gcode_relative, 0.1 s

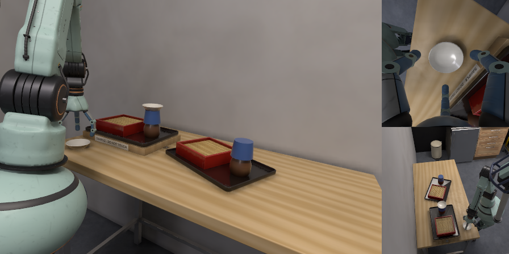R 195 231 66, 0 0 -100, 100 0 0, 106, tips 0 -61 146, 53 31 146, -52 30 146. Base. Camera -282 -651 355, 80 55 -25, 58 -81 8

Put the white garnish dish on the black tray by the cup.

G91 G1 X1.7 Y-0.1 Z-12.9 A-0.1 B0.0 C0.5 S106.0
